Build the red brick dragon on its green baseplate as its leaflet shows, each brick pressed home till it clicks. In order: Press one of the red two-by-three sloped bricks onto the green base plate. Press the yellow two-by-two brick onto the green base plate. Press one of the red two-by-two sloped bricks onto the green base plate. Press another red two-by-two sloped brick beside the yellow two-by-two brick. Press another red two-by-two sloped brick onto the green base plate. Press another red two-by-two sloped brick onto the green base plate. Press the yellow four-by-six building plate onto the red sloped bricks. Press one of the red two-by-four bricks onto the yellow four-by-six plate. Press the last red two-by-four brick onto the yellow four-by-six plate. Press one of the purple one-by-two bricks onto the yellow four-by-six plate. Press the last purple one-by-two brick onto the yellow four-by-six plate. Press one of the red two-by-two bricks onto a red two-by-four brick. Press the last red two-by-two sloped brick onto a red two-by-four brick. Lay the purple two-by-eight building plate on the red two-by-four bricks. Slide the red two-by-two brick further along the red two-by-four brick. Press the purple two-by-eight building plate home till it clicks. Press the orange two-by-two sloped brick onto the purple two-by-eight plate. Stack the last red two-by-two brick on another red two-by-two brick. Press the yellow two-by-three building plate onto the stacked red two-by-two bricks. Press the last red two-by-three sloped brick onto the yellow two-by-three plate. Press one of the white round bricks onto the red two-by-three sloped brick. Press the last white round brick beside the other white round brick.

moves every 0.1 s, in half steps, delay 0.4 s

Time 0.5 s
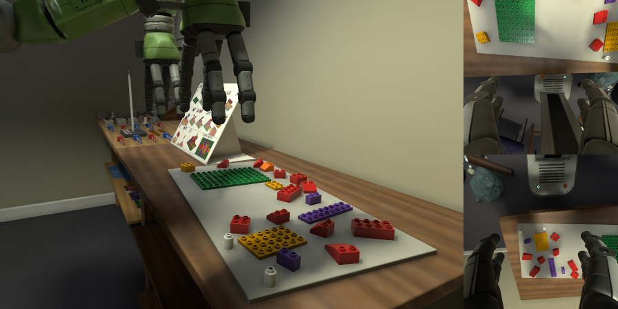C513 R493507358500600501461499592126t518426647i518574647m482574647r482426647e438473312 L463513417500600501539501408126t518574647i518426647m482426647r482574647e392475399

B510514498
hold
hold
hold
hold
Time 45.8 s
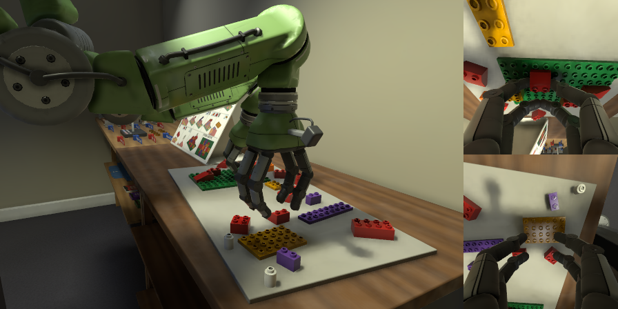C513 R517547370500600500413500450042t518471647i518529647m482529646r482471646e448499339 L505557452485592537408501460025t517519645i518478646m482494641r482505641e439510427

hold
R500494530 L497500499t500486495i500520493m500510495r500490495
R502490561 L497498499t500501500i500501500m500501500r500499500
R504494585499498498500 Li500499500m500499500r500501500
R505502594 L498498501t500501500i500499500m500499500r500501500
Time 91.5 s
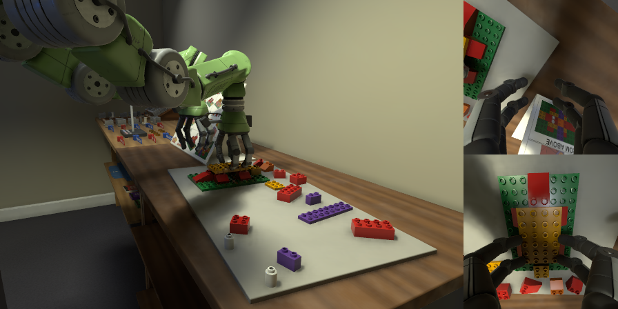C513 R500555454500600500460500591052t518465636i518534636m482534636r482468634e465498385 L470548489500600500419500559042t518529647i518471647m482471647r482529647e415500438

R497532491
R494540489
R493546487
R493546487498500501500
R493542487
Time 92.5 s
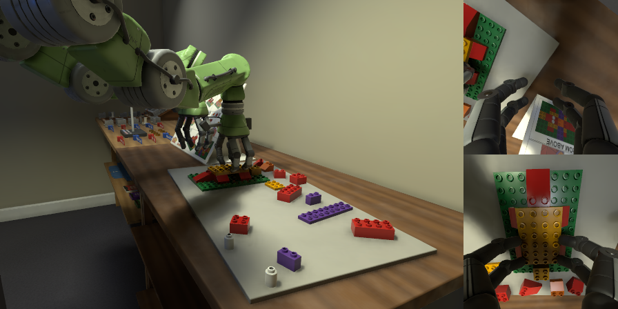C513 R500556454502600502460499591053t518465633i518534634m482534635r482467632e465499385 L469547489500600500419500559042t518529647i518471647m482471647r482529647e415500438

hold
hold
R499500496t500502500i500497500m500498500r500502500
R499498496t500500499i500500499m500500499r500500499
R499496496t500499501i500501501m500501501r500499501
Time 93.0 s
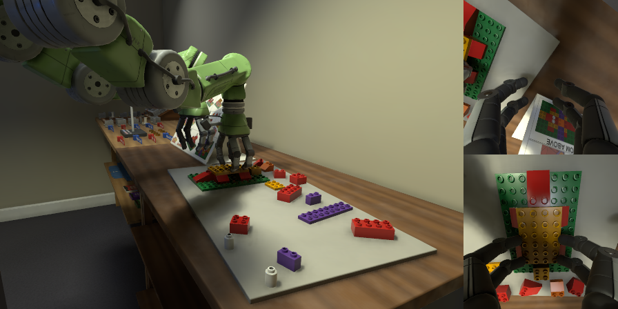C513 R500556454500600500460500591053t518465635i518534635m482534635r482467633e465498385 L470548489500600500419500559042t518529647i518471647m482471647r482529647e415500438

R499494496t500499502i500502503m500502503r500498503
R499492498t500497505i500503505m500503505r500497505
R499490498t500497504i500503503m500503503r500495505
R501474496i500502502r500496504
R506460487500502500500t500502498i500498496m500499496r500501496 L501498496
R529460460500508500500t500504496i500499500m500499500r500501500 L515494478
R551468429500514500500t500508494i500493499m500493499r500508498 L534490457
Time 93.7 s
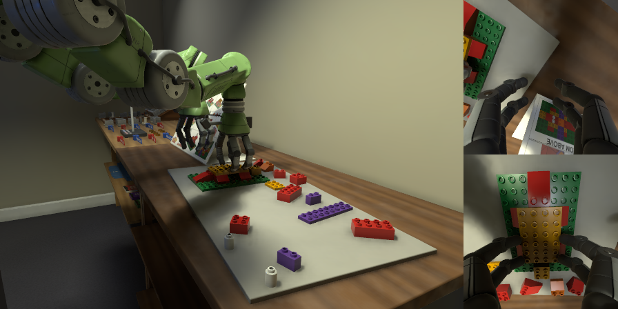C513 R500555454501600500460500591055t518464637i518536637m482536638r482466635e465498385 L470548489500600500419500559042t518529647i518471647m482471647r482529647e415500438

R568478410500518500500t500500498i500499497m500499497r500501498 L555488432
R573484405498520501500t500501501i500495498m500494498r500506498 L568490417
R574490402498522501500t500507500i500486495m500486495r500514495 L576492410
R575494404498522501500t500499500i500502498m500502498r500498499 L578494409
R573496405498522501500t500500499i500499499m500500499r500500499 L578496407
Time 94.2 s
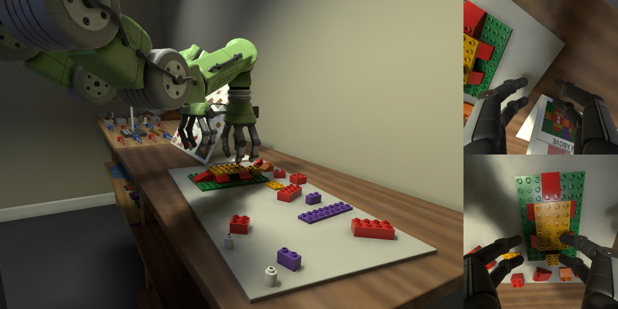C513 R504548449501600500463500593055t518465637i518536638m482537638r482464637e467499381 L472547487500600500419500559042t518529647i518471647m482471647r482529647e415500437

R573496405500522500500t500497497i500505496m500505496r500495497 L578496407
R572500403500520500500t500498499i500505500m500505500r500495500 L578496407
R574500402499520498500 L579498405
R574502402497520499500e516502480 L580500407e559484481
R573504405498522501500t500499500 L578500407
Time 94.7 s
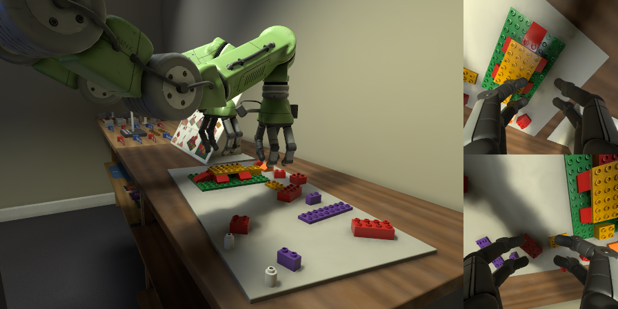C513 R525545422500600500483500598046t518468636i518530634m482530634r482471634e473501368 L493545463499600500419499559042t518529647i518471647m482471647r482529647e423501434

R573506407498522501500 L578502409
R571508407499520498500 L576504410
R565510414499518498500 L569508419
R556512425499516498500 L558510431
R542514443499512498500 L542514449
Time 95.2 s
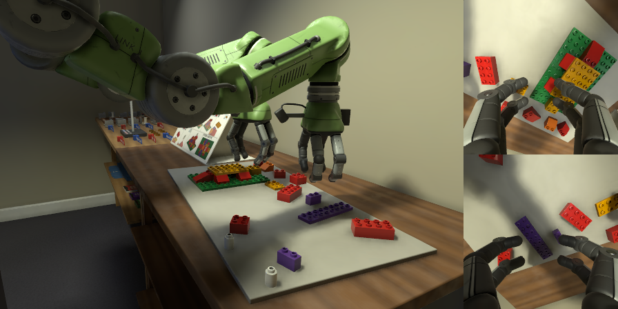C513 R544545397500600500501500600052t518466634i518534634m482534634r482466634e480502359 L513545439499600500419499559042t518529647i518471647m482471647r482529647e439498430

R527514461499510498500 L527516467
R512508481 L512514487
L504508499
R498498501
hold
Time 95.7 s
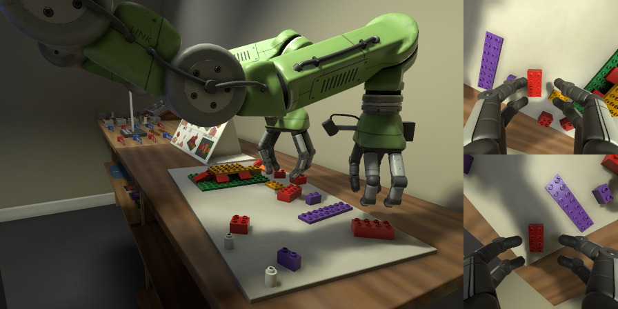C513 R561549376500600500517500599053t518465634i518534634m482534634r482466634e488500351 L530548419499600500419499559042t518529647i518471647m482471647r482529647e454494423

hold
hold
hold
R496498501 L496500501
R495496504 L495500504
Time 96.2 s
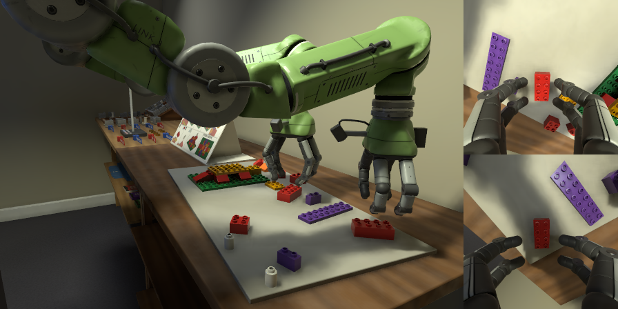C513 R563550374500600500519500598053t518465634i518534634m482534634r482466634e489500350 L532550417500600500419500559042t518529647i518471647m482471647r482529647e455494422

hold
hold
hold
hold
Rt500495504i500505504m500505504r500494504
Rt500485510i500518511m500517511r500482511
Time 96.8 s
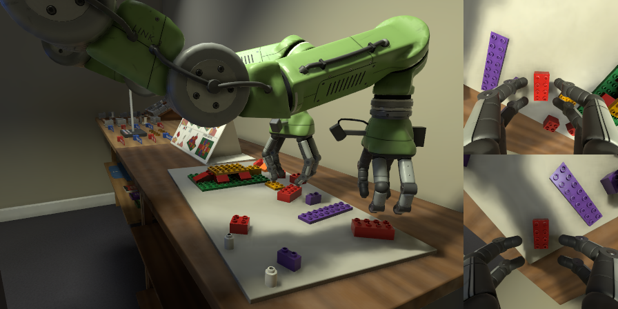C513 R562550374501600500519500598053t518465634i518534634m482534634r482466634e489500351 L532550417500600500419500559042t518529647i518471647m482471647r482529647e455495422

Rt500470512i500528512m500528512r500472512
Rt500471509i500532508m500532508r500468508
Rt500478503i500519503m500520503r500481503
Rt500488500i500512500m500512500r500488500
hold
Rt500497499
Rt500506500i500497500m500497500r500503500 L498500501
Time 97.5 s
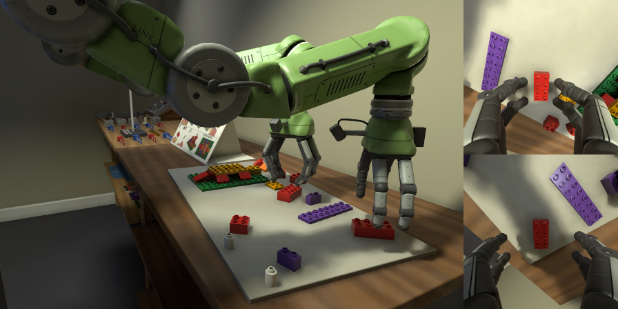C513 R562550374501600500519500598117t518434648i518567647m482567647r482433647e489500351 L532550417500600500419500559042t518529647i518471647m482471647r482529647e455495422

Rt500512500i500491500m500491500r500510500 L496514501
Rt500512500i500488500m500489500r500512500 L497528503
Rt500509499i500490499m500490499r500511499 L497534503
Rt500506499i500490499m500490499r500511499 L498530501499500498500t500496500i500503500m500503500r500497500
Rt500505500i500490500m500489500r500512500 L498524501t500494500i500505500m500505500r500495500
Rt500505500i500488500m500488500r500513500 L498516501t500494500i500505500m500505500r500495500
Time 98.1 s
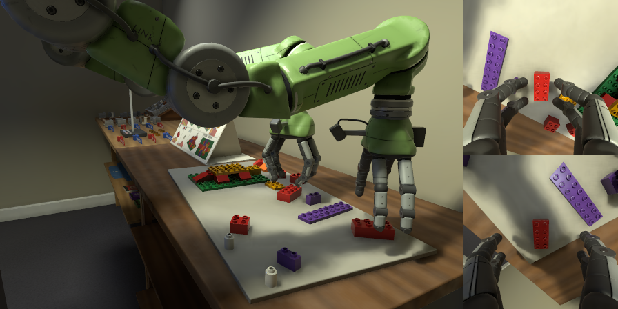C513 R562550374501600500519500598126t518429647i518572647m482572647r482428647e489500351 L532551417500600500419500559042t518529647i518471647m482471647r482529647e455495422

Rt500506500i500488500m500488500r500513500 L498506501t500495500i500505500m500505500r500495500
Rt500507500i500489500m500488500r500512500 L496502501t500498500i500501500m500502500r500499500
Rt500508500i500488500m500488500r500512500 Lt500492497i500510497m500510497r500490497
Rt500508500i500488500m500488500r500512500 Lt500486494i500519493m500519493r500482493
Rt500509500i500488500m500488500r500511500 L498498501t500484494i500523492m500522492r500478492
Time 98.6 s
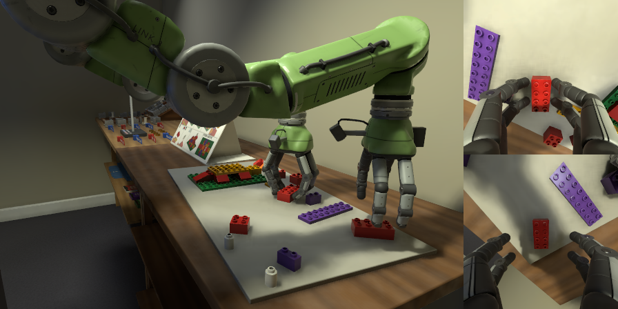C513 R562550374501600500519500598096t518443647i518555647m482555647r482447646e489500351 L532559418500600500419500559034t518524647i518474647m482474647r482526647e454498422

Rt500509500i500494500m500494500r500505500 L498494501t500486495i500521492m500520493r500481493
Rt500510500i500495500m500495500r500504500 L498476501
Rt500512500i500496500m500496500 L494456506500502500500i500520493m500519493r500482494
Rt500503499i500494499m500494499r500506499 L475440530502512499500
Rt500510498i500481496m500481496r500518496 L451436555500522500500t500484494i500524491m500522491r500479492
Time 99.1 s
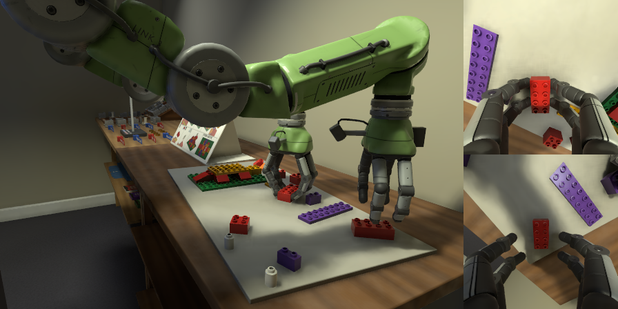C513 R562550374501600500519500598067t518454647i518537647m482537647r482465646e489500351 L532559418500600500419500559026t518520646i518477646m482479646r482521646e454498423

R496498501t500503500i500499500m500499500r500500501 L434446578500530500500t500477490i500533485m500532485r500469486
Rt500509499i500491498m500491498r500508498 L424460592501536502500i500534484m500533484r500468485
Rt500499501i500509502m500509502r500491502 L418478599501540502500t500476489i500534483
Ri500506501 L420490598501540502500
L425504590501536502500
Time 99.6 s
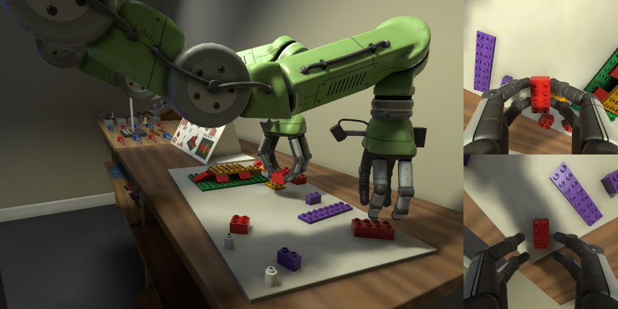C513 R563550374500600500519500598042t518468646i518526646m482525646r482475645e489500351 L527548423501600500424501565026t518520646i518478646m482479646r482521646e450497425

L438514577501532502500
L457526553501522502500e472504510
L476530528503512501500e484506503
L489524510e494506500
L495514504
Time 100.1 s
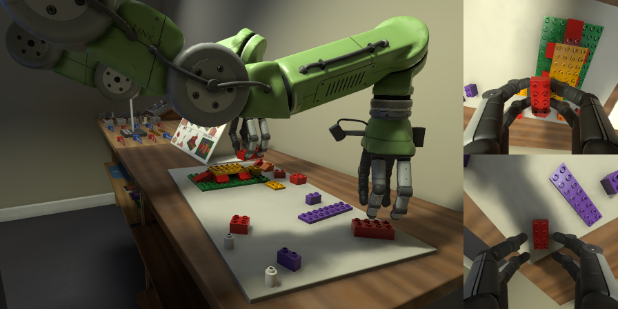C513 R562550374500600500519500598040t518471646i518528646m482528647r482472647e489500351 L508543447501600499450501586025t518520646i518478646m482479646r482521645e433498432

hold
L497502499
hold
hold
hold
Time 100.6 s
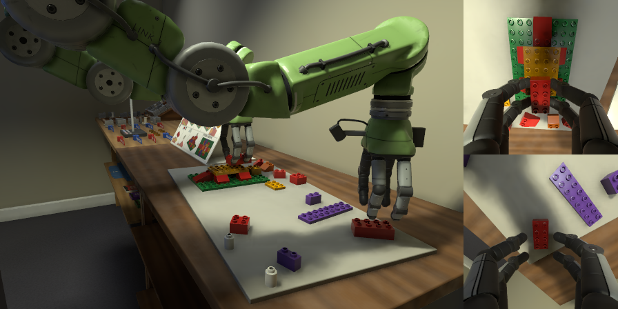C513 R562550374501600500519500598041t518471647i518528646m482529647r482471647e489500351 L502549455501600500459500591025t518519646i518478646m482479646r482521645e429500434

L498498501
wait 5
L497502499500504500500
L497504499500506500500
L497506499
L498504501
L501504502
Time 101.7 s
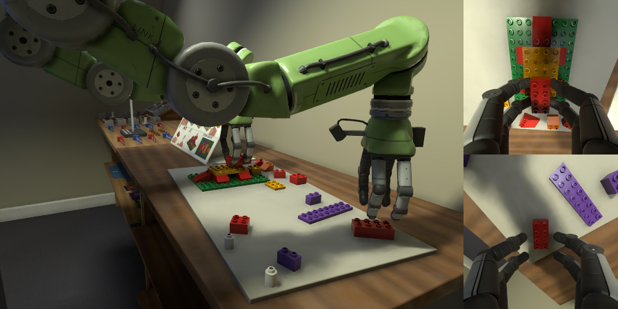C513 R562550374501600500519500598041t518471647i518528646m482529647r482471647e489500351 L502549455501600500459500591025t518519646i518478646m482479646r482521645e428500434

L501504502
L498506501
L496510499
L496518499
L493528498
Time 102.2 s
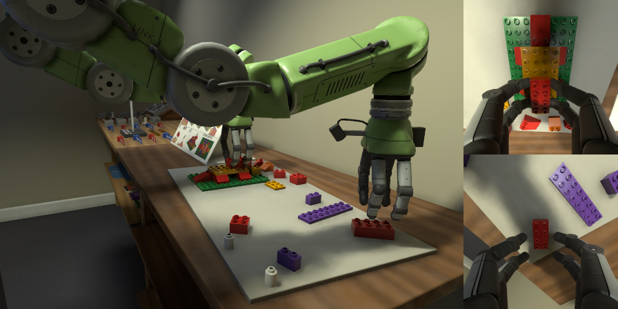C513 R562550374501600500519500598041t518471647i518528646m482529647r482471647e489500351 L502551455501600500461500592025t518519646i518478646m482479646r482521645e428500434

L491536499
L489542498
L489542498
L490540497
L491530499
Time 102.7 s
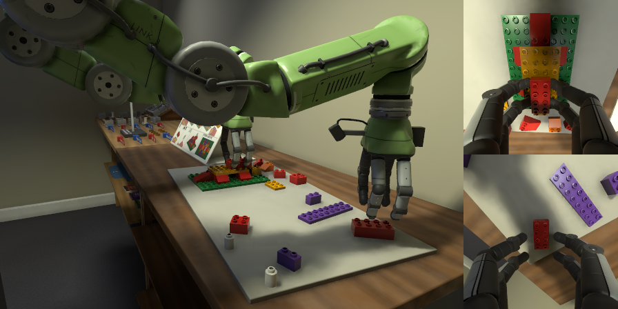C513 R562550374501600500519500598041t518471647i518528646m482529647r482471647e489500351 L502552455502600501461500592025t518519645i518478645m482479645r482521645e428501434

L493520498
L494510500
L496504499
L496502499
hold
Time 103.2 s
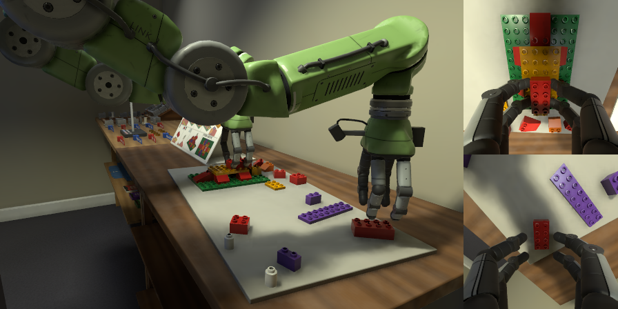C513 R562550374501600500519500598041t518471647i518528646m482529647r482471647e490500351 L502552455501600501462499592025t518519645i518479645m482480645r482521645e429501434

L496502499
hold
R497500499 Lt500482493i500526490m500525490r500475490
R498514501 L496500499t500494498i500509497m500509497r500491497
R499528503 L496498499t500501500i500499500m500499500r500501500
R499534503 Lt500501500m500499500r500501500
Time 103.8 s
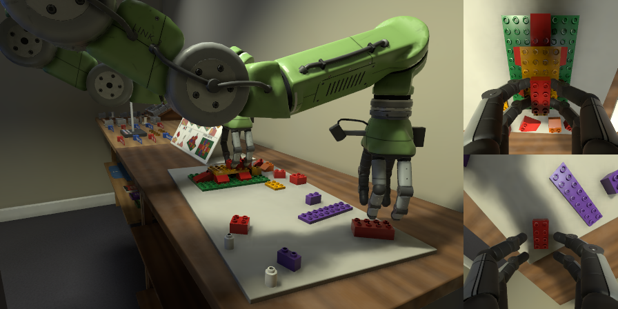C513 R562550374501600500519500598041t518471647i518528646m482529647r482471647e489500351 L502552455501600500461500592025t518520645i518479645m482480645r482521645e428501434

R498532501500500500500t500503500i500497500m500497500r500503500 L498498501t500502500i500499500m500499500r500501500
R497526499t500505500i500495500m500495500r500505500 Lt500502500i500499500m500499500r500502500
R497516499m500495500r500505500 L498494501t500503500i500498500m500498500r500503500
R497508499t500505500i500495500m500495500r500505500 L496478501500502500500i500498500m500498500
R497502499500500500500t500501500i500499500m500498500r500502500 L494462502500504500500
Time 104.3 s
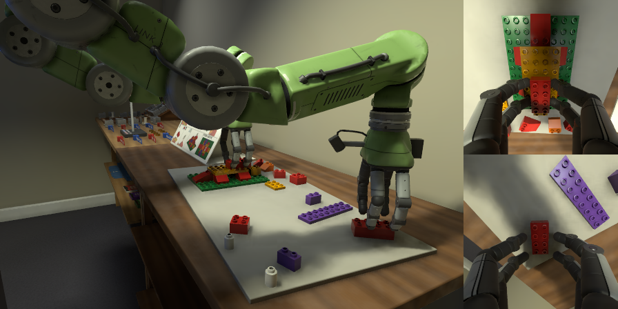C513 R563556375500600500519500598041t518471647i518528646m482529647r482471647e489501351 L502552455500600500461500592030t518522646i518476646m482477646r482523646e428501433

Rt500508498i500488497m500488497r500512497e503500501 L496470499t500501500m500498500r500501500e503478501
Rt500517493i500476490m500475490r500524490e503502501 L497488499500502500500t500502500i500499500m500498500r500502500e500478500
R500498500t500523490i500467484m500467484r500533484e503504501 L494496502500504500500t500503501i500498501m500497501r500503501e498480501
Rt500520492i500471487m500471487r500529487e504498501 L476488515500522500500t500503501i500498501e484480502
Rt500519493i500473488m500473488r500527488 L456478526500544500500i500498501
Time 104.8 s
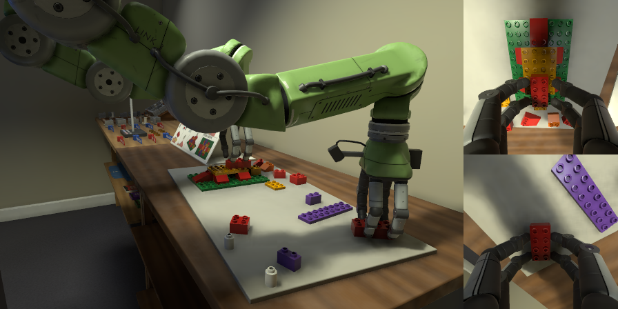C513 R562559374500600500519500598030t518477647i518523647m482523647r482477647e489502351 L501547455501600500463500593035t518525646i518474646m482475646r482526646e428499434

Rt500518493i500474489r500526489 L437480537500564500500m500499500r500501500
R496494499m500474489 L428488542500572500500i500499500
R496478501t500517493i500475489m500475489r500525489e503500501 L424494543501576502500e456496494
R493462505i500475490r500525490 L424498543503578501500e459508493
R474450524500494500500t500517494i500476490m500475490e501496504 L424502543501578502500e463516492
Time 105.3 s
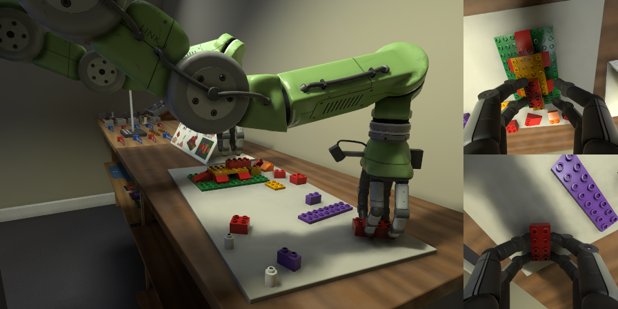C513 R563559374500600500519500598025t518479646i518521646m482521646r482479646e489502351 L496543459501600500484500599040t518528647i518472647m482472647r482528647e424494433

R451446549500488500500t500520492i500472487m500471487r500529487e493500509 L427506545501576502500e468518492
R431454569500484500500t500522491i500468485m500468485r500532485e486506513 L426512543501576502500e471520491
R420462579498482501500t500523490i500468484m500467484r500533484e483506517 L428516542501574502500e475520490
R415472583498480501500 L442520533501558502500e482520491
R415480585500480500500 L461524522503540501500
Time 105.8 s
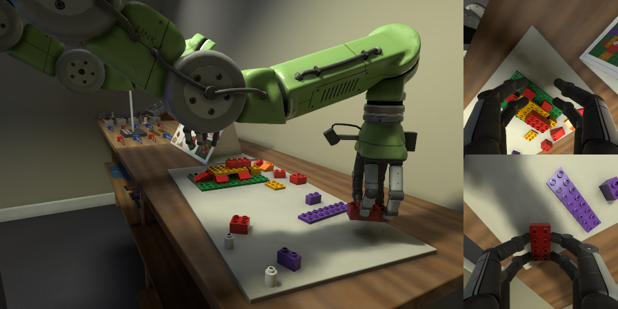C513 R559551378500600500516500599026t518479646i518521646m482521646r482479646e488502351 L476542470501600499550500586041t518528647i518471647m482472647r482529647e412494432

R415484585501478502500 L481516511503522501500
R415486583501478502500
R415488583501480502500
R415490585501480502500 L499498498500500500500
R415492585501480502500
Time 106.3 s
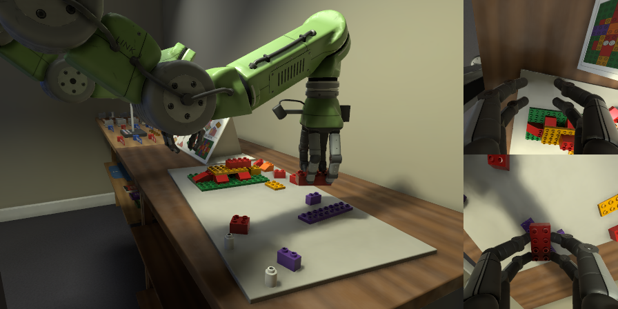C513 R539543399501600500500500600025t518479646i518521646m482521646r482479646e478504358 L462548479500600500586500551041t518528647i518471647m482472647r482529647e406499429

R416494582500480500500
R416496582500480500500
R416500582503480501500
R416502582503480501500
R418506580503480501500
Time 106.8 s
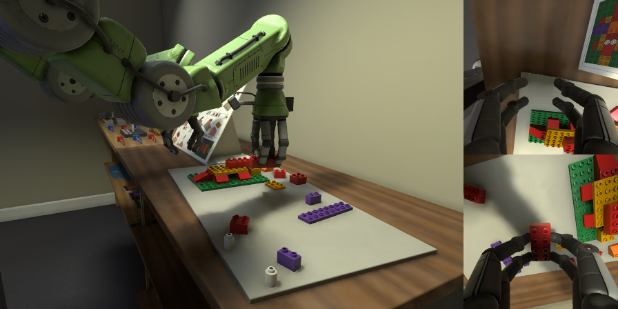C513 R517540421500600499481501598025t518479646i518521646m482521646r482479646e470504367 L462548480500600500587500549041t518528647i518471647m482472647r482529647e405499429

R428512572501482502500
R439520557500484500500
R465530533
R485534512
R497524499503500501500
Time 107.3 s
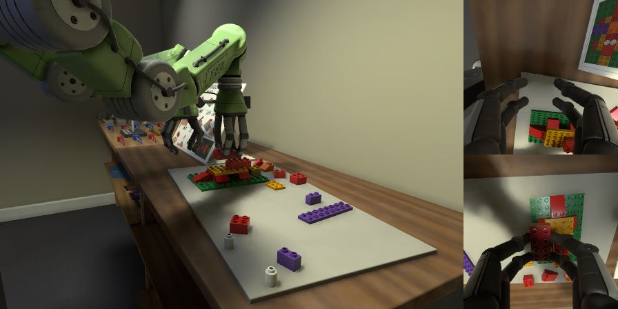C513 R496541443500600499464501593025t518479646i518521646m482521646r482479646e463503377 L462548480500600500587500549041t518528647i518471647m482472647r482529647e405499429

R501512496
R501504497
hold
hold
hold
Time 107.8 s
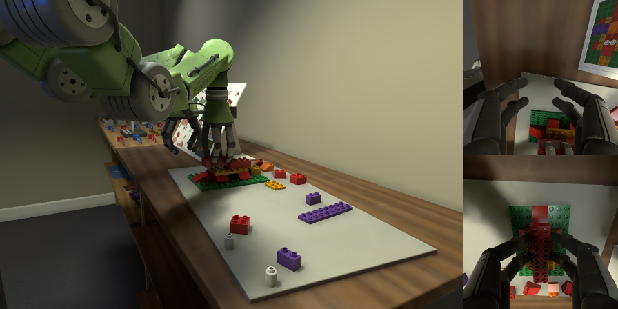C513 R490548450500600499458501591025t518479646i518521646m482521646r482479646e460503381 L462548480500600500587500549041t518528647i518471647m482472647r482529647e405499429

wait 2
R500498494 L501498496
hold
R501500496
L499498496
hold
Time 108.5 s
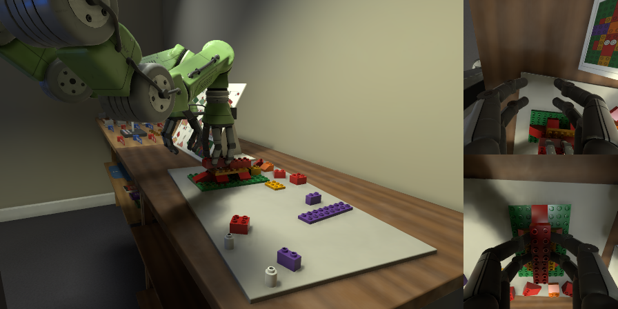C513 R490549450500600499459501591025t518479646i518521646m482521646r482479646e460504381 L462548480500600500587500549041t518528647i518471647m482472647r482529647e405499429

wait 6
R501500497
R502504499500502500500
R502504499
R502504499
R502504499
hold
